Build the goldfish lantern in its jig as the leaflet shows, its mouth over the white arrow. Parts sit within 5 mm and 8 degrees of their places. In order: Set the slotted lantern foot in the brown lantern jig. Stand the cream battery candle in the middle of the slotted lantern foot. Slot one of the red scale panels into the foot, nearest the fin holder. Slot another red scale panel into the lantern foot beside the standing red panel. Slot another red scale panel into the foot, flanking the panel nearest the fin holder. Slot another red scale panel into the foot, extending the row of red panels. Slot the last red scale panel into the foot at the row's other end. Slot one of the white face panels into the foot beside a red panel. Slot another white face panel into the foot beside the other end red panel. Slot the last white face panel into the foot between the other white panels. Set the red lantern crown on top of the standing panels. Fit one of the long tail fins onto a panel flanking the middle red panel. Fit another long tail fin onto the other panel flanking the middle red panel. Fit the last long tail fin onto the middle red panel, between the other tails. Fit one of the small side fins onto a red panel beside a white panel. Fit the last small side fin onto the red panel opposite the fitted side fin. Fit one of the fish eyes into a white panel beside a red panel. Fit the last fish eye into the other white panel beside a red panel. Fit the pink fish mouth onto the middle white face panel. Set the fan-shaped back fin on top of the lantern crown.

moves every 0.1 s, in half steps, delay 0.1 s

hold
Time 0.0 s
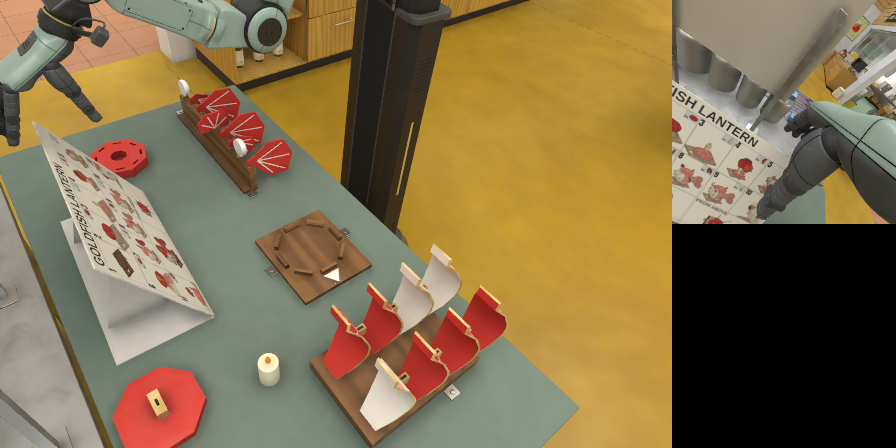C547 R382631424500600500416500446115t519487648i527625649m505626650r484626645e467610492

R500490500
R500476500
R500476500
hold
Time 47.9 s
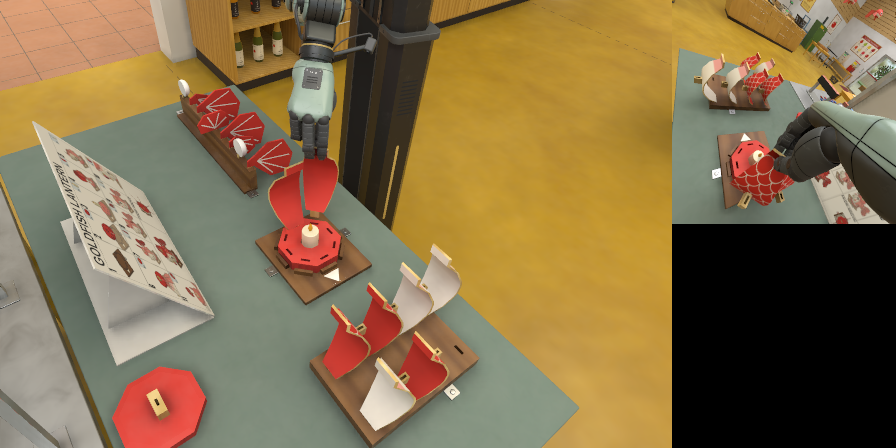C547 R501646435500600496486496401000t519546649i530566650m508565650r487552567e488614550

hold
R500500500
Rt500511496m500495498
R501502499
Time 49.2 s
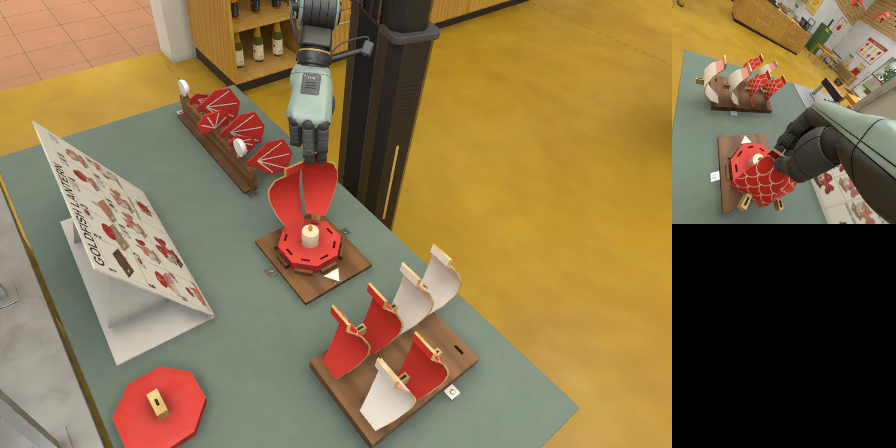C547 R500647432500600497490497401000t519546648i530565650m508565650r487552567e491615546

R500502500
R500502500
hold
hold
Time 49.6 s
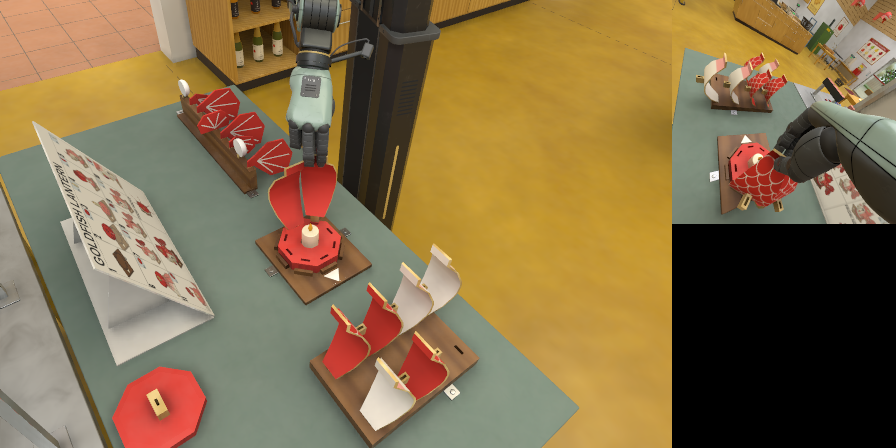C547 R500648431500600497490497401000t519546648i530565650m508565650r487552567e491616545

R499500499
R497500497
R497502497
hold
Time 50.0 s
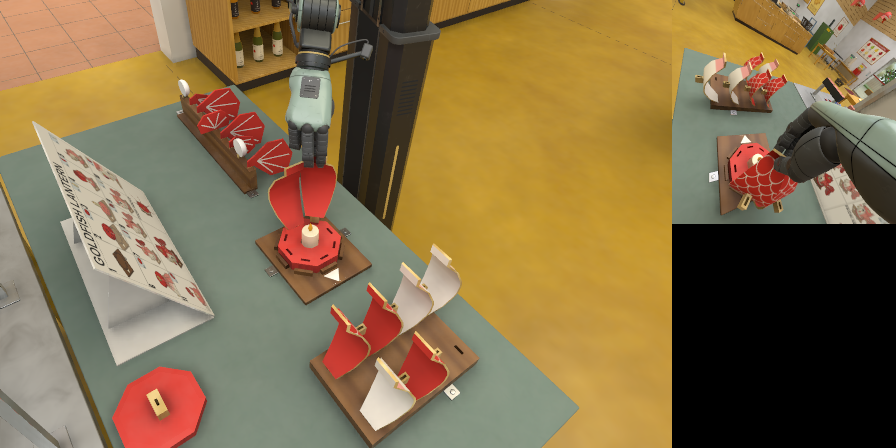C547 R500648431500600497490497401000t519546648i530565650m508565650r487552567e491616545

R500506500
R500508500
R500506500
R500504500
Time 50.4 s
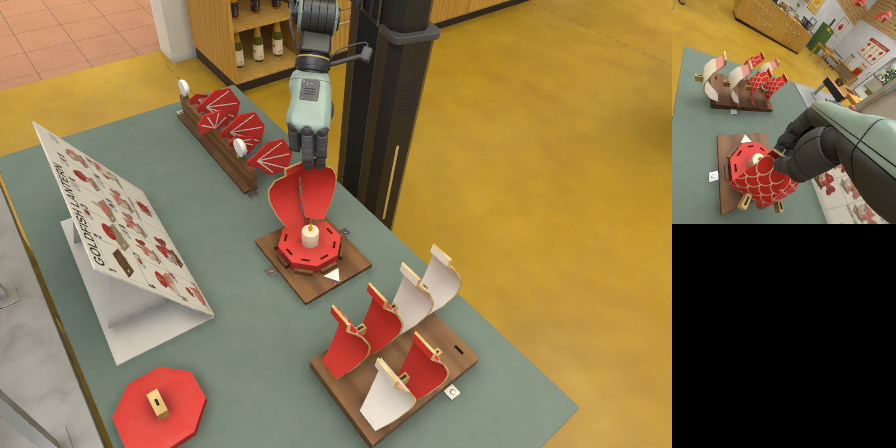C547 R500649431500600497490497401000t519546648i530565650m508565650r487552567e491616545

hold
hold
hold
R501508501
R501516504499502501500
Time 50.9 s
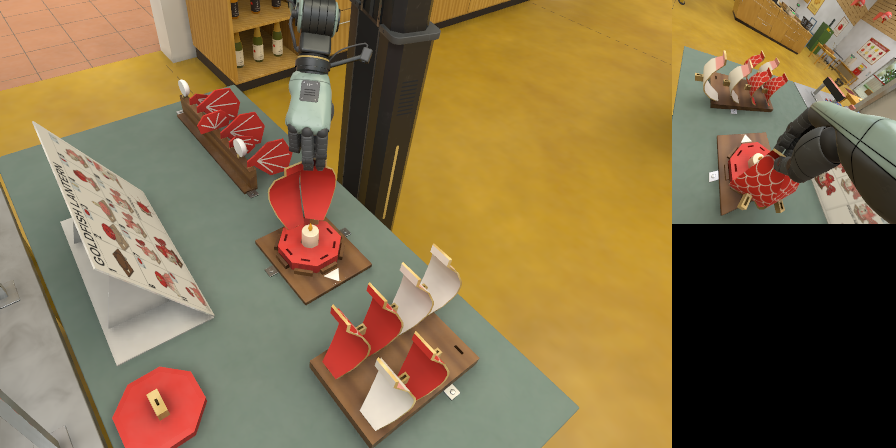C547 R500650431500600497490497401000t519546648i530565650m508565650r487552567e491615546

R501518504
R501516504497502500500
R500512503
hold
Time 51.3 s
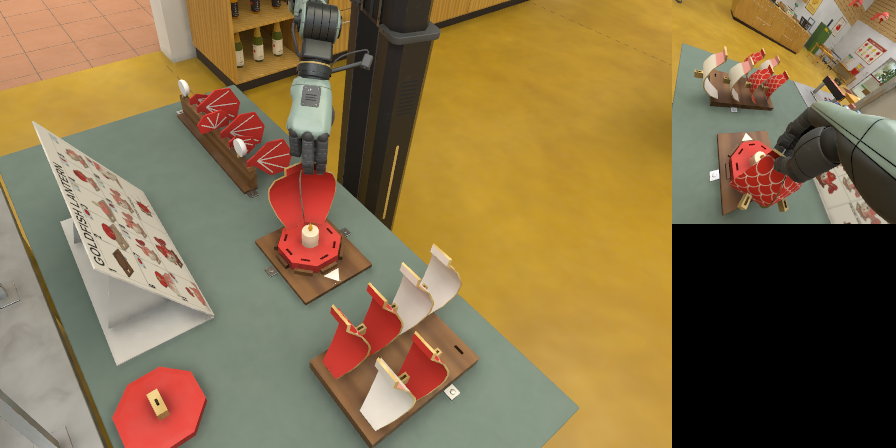C547 R500653431499600496489496401000t519546648i530565650m508565650r487552567e490615548

hold
Rt500508498i500495498m500496499
Rt500503499i500498499m500499499
Rt500499500i500501500m500501500
R500502500
Ri499501500m500501500
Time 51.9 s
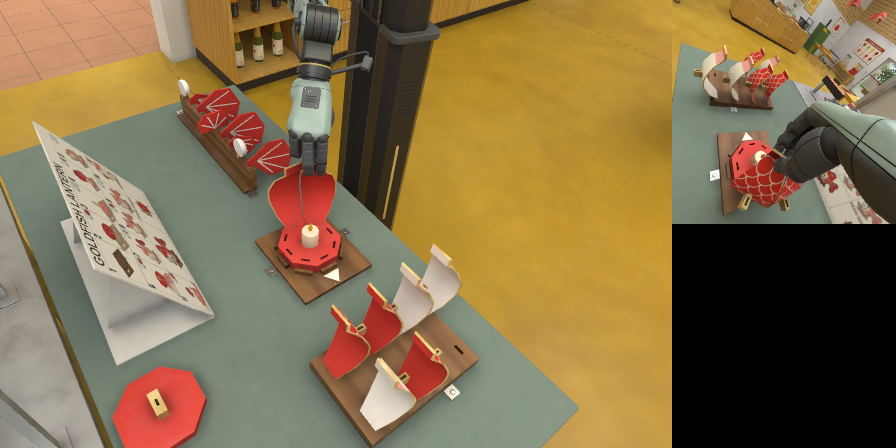C547 R500654432499600496489496401003t519544649i530566650m508566650r487552567e490614548

Rt500499500i500501500m500501500
Rt500497500i500503500m500503500
Rt500494500i500506500m500507500r500498503
Rt501496500i500505500r500497507
Ri501503500r500497508
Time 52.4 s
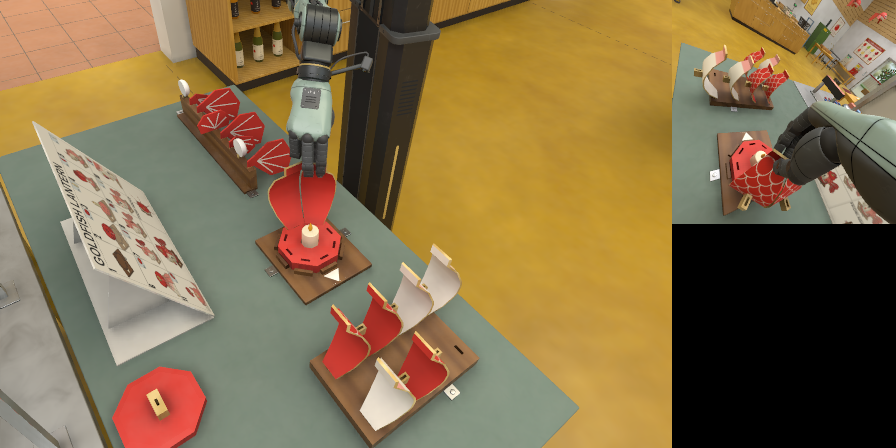C547 R500654432499600496489496401010t518541649i530570650m508570650r487551568e490614548

Rt501500500r500499507
R500496500r500500505
R501480501
R503462497499502501500r500500502
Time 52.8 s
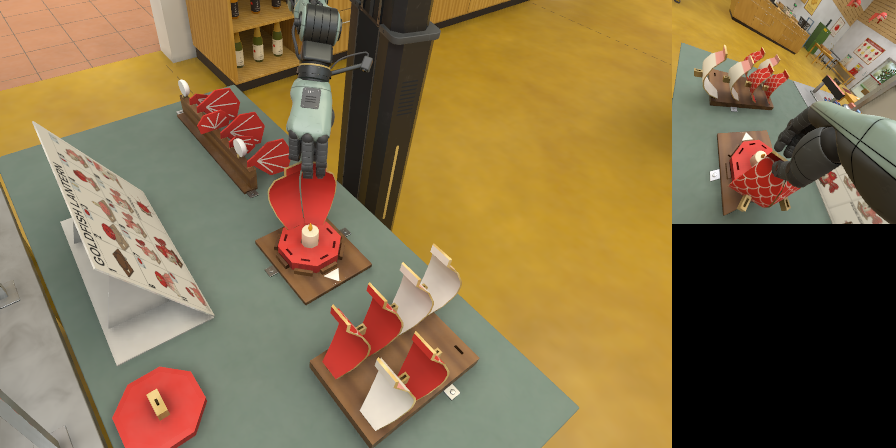C547 R500653432499600496489496401015t519539649i531573650m508574650r487549578e490614548

R504448473500510506500
R510444448501520510500
R515452429501526513500
R517462424501528513500
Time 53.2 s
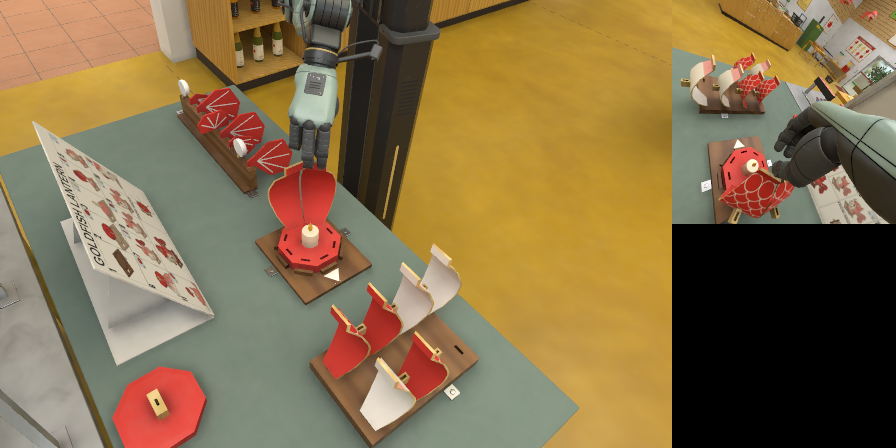C547 R501643426495600495481494402015t519539649i531573650m508574650r487549579e488618538

R520470424503530514500
R522480425504530516500
R524486425507528516500
R526490421508526514500
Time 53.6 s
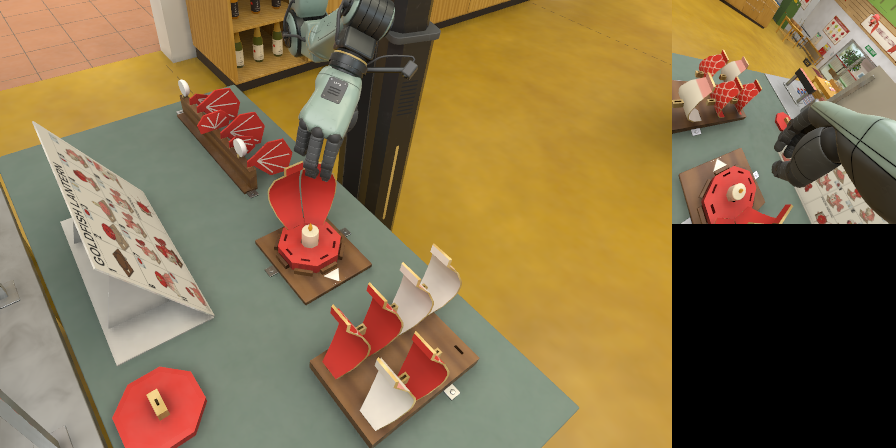C547 R505637410484599500460493408015t519539649i531573650m508574650r487549579e493623509

R526494415507526513500
R523494410506526511500
R522490405506524509500
R520488404504522507500
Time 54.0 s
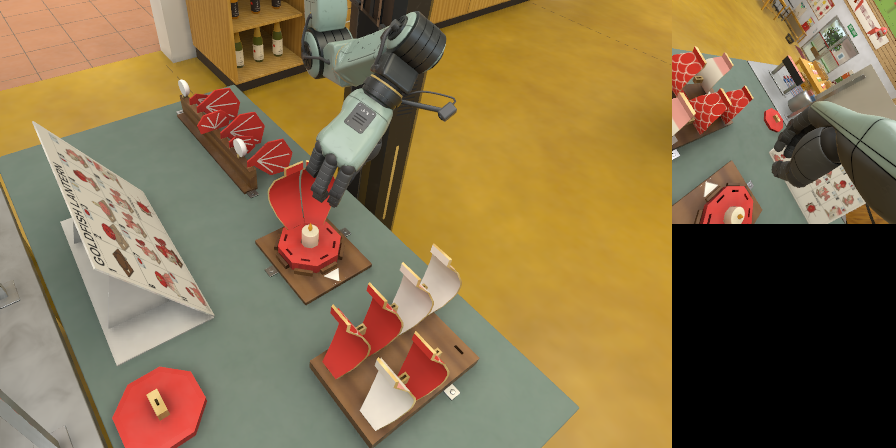C547 R510635389475596511441494420015t519539649i531573650m508574650r487549579e508618476

R516492405503520506500
R510496405501518504500
R506500412503516503500
R503504418501514501500
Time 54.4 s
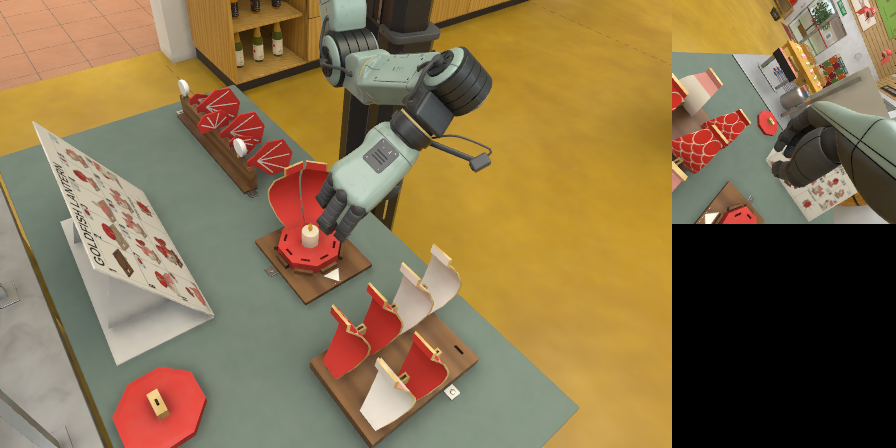C547 R513634368473594519429493430015t519539649i531573650m508574650r487549579e517606454

R502512425500512500500
R499518434499512499500
R498526441499510499500
R496538450499506499500
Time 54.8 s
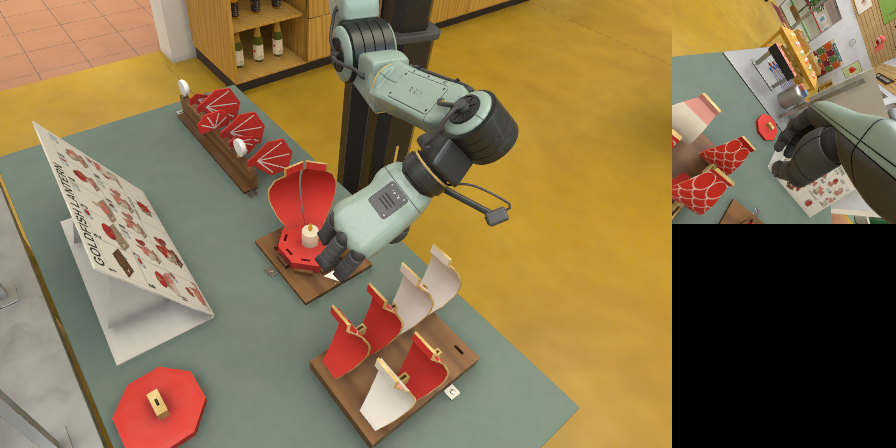C547 R514636353474594523422494438015t519539649i531573650m508574650r487549579e520594439

R496544462499504499500
R499542479499502499500
R500532494
R499520501
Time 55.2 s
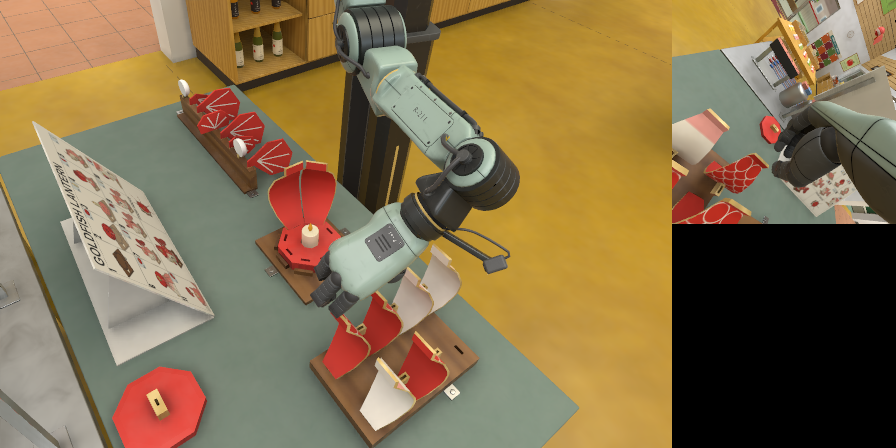C547 R513644346475594525420495440015t519539649i531573650m508574650r487549579e521588434

hold
hold
R500502500
hold
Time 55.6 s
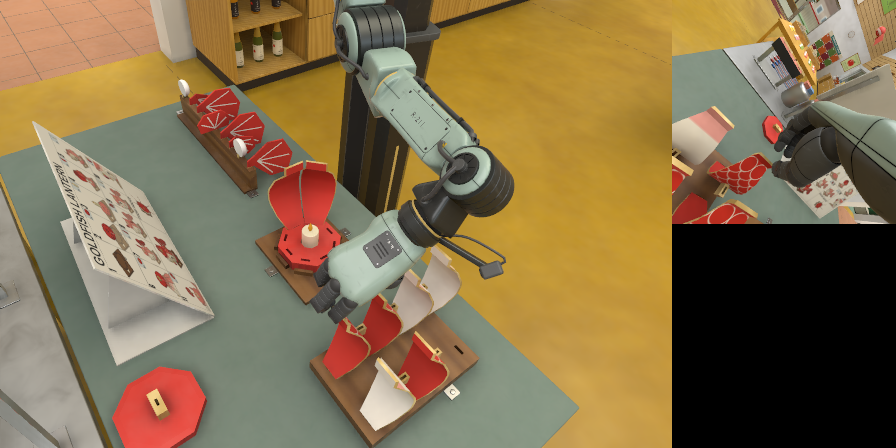C547 R513646346475594524420494440015t519539649i531573650m508574650r487549579e520589434

hold
R499514501
R497530500
R497538497501500499500
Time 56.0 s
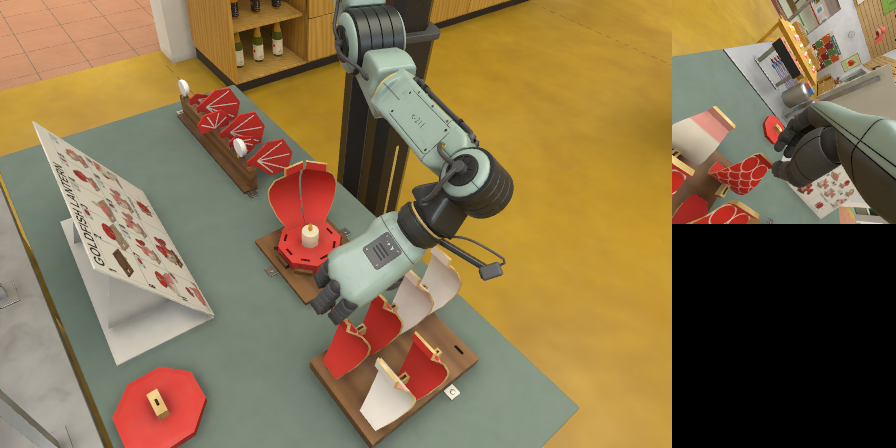C547 R513649346475594524420494440015t519539649i531573650m508574650r487549579e520589434

R497538497t500502500i500499500m500497499
R499528499t500505500i500495500m500494499
R499514499
R497506497500500497500t500505500i500495500m500495500
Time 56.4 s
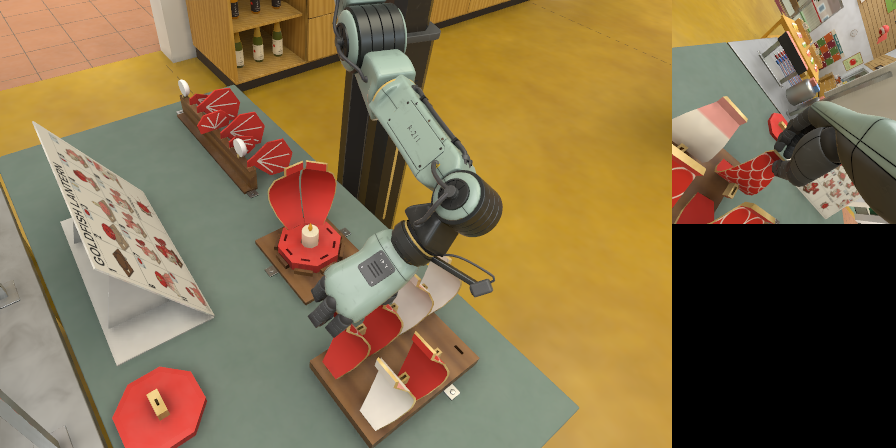C547 R512656345476594525420495440008t520542649i531570650m508569650r487549579e520587432

R496504499t500504500i500495500m500496500
R494504497501500496500t500504500i500495500m500495500
R493504496503500497500t500501500i500499500m500499500
R494502497501500499500t501506498i499498499m500499499r500500499
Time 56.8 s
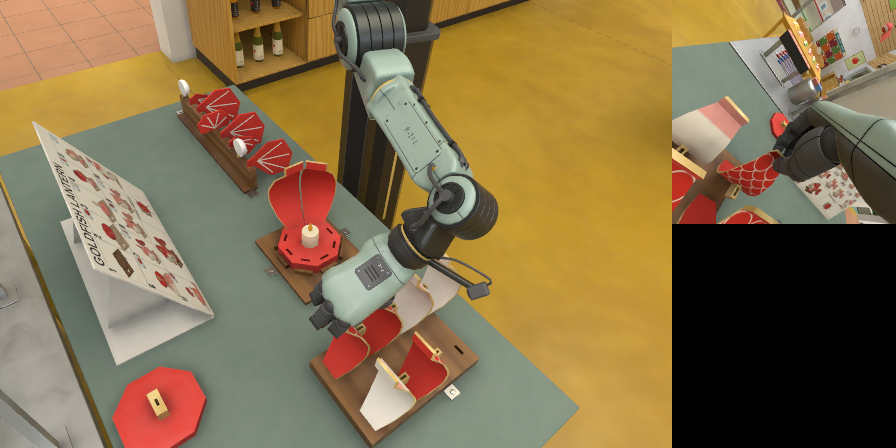C547 R512657345478594526420497440002t519544649i531566650m508566650r487549579e520586432

R499500499t501511496i499497498m499497498r500500496
Rt501512496i499495498m499495498
Rm499495497r500500496
R500496500i498494498m500494498r500500497
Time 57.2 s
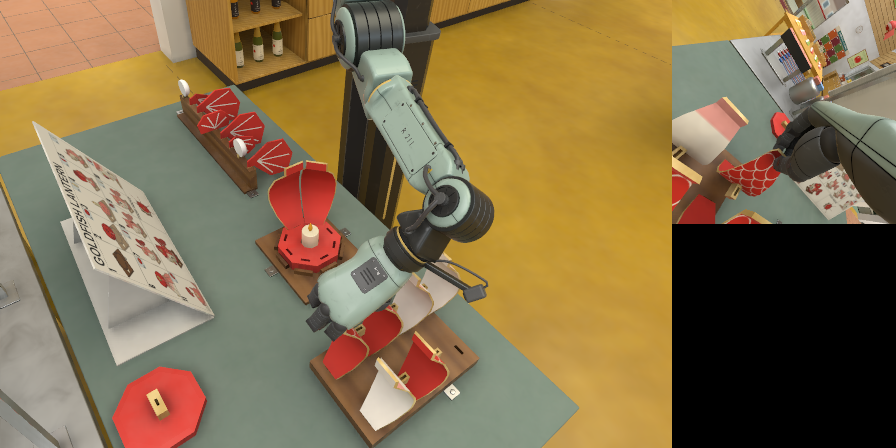C547 R511657344478594526420498440001t520546648i531566650m508566650r487549576e519586431

R500486500r500500497
R500474500m500495498r500501497
R500468503
R500466503503496500500t501511496r500501497
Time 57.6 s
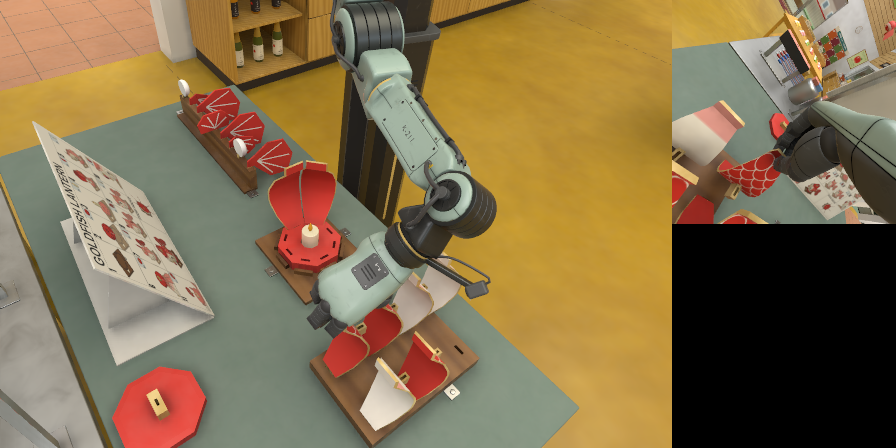C547 R511654344478594526420498440000t519546649i530566650m508565650r487549572e519586432

R494460506504484501500
R489454508504472504500r500501497
R487460515506464506500
R487468518504460504500
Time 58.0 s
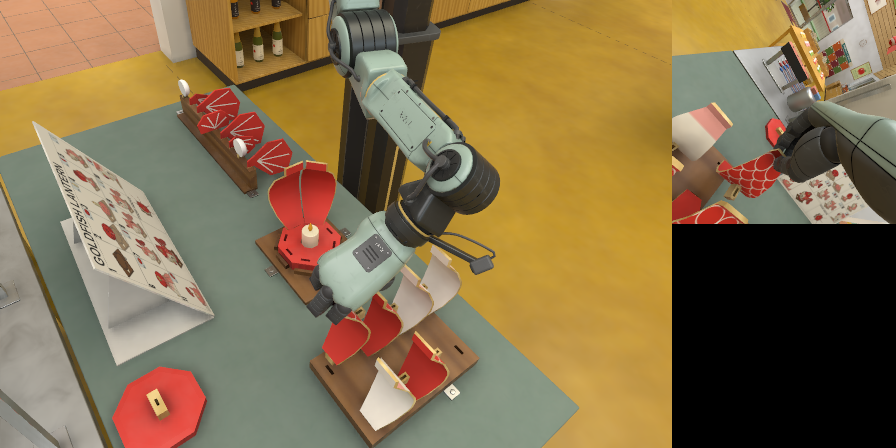C547 R510645345474593525428499431000t519546648i530566650m508565650r487550569e517592437

R484474521501458501500
R481474524500456500500
R477476525500454497500
R474476531499452496500
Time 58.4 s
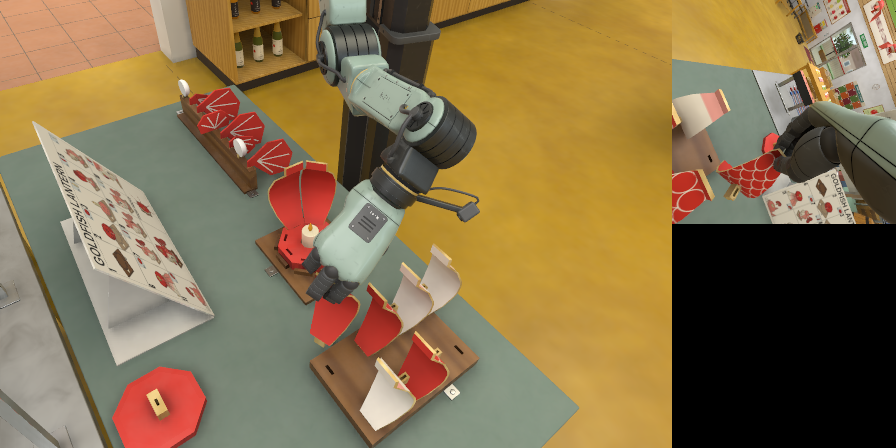C547 R506638350465593515458499409000t519546648i530566650m508565650r487551568e510606452

R471476537499450496500
R467476538500452494500
R463476542500454494500
R459476546500454494500
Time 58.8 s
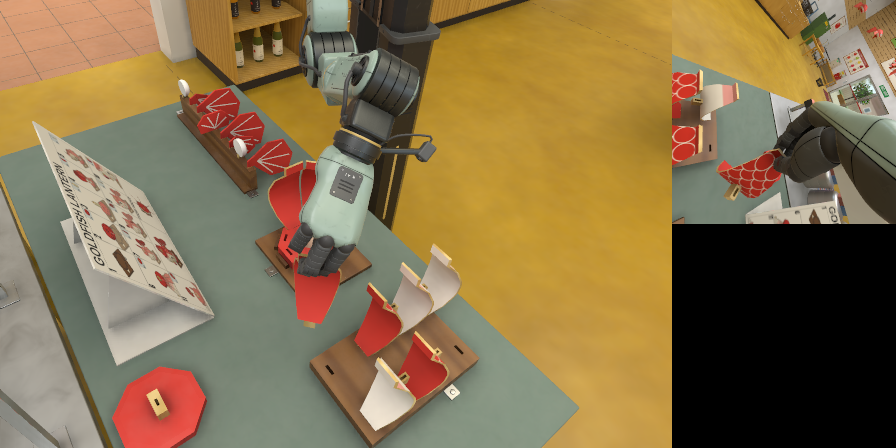C547 R500633356465594502489499401000t519546648i530566650m508565650r487551568e504613462

R452474553501454496500
R446474562500456497500
R442476569500458497500
R440480576501458499500
